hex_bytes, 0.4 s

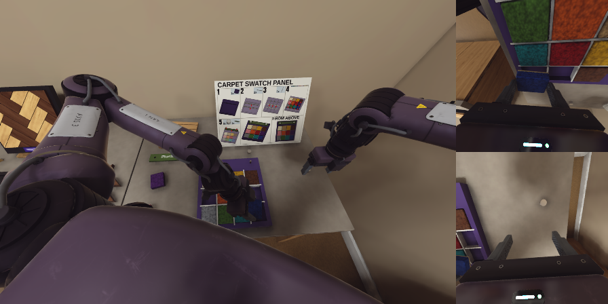R 323 493 265, 0 100 0, 100 0 7, 84. L 80 527 145, 51 85 -12, 12 7 99, 63. Base. Head 22 55. Camera 1435, 0 82 58, 100 0 0

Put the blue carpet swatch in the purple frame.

7FE8068028008008003D976E81B91B6FC7D962A881800800800800800
